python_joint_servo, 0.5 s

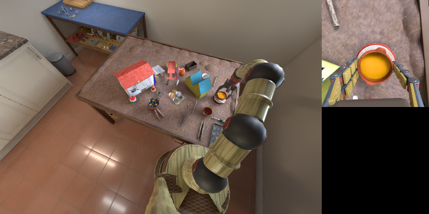R joints 26 41 28 66 0 45 3, 660 -309 58, 0 0 -100, -49 -87 0, 81. Torso joints 261. Base. Head 4 62. Camera 45 192 934, 46 4 -89, 7 -100 0
arm.servo_j([0.460, 0.723, 0.483, 1.145, 0.006, 0.784, 0.048])
arm.gripper.move(0.081)
torso.move(0.261)
base.move(0.000, 0.000, 0.000)
head.move(0.074, 1.082)

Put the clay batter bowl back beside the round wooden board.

arm.servo_j([0.460, 0.726, 0.482, 1.143, 0.008, 0.785, 0.046])
arm.gripper.move(0.101)
head.move(0.073, 1.080)
